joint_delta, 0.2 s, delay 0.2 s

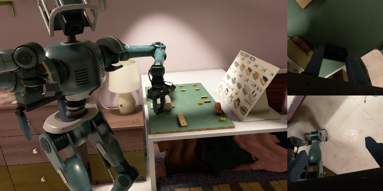R joints 10 107 10 123 -65 97 -145, 307 -370 275, 0 0 -100, 0 -100 0, 110. L joints 69 73 -86 136 -105 83 49, 305 261 57, 0 0 -100, -26 -97 0, 40. Torso joints 387. Base. Camera 901 -714 603, -53 76 -38, 83 56 -6

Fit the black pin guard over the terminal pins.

R501500500500500500500500 L568536562527609568328495 B500500500
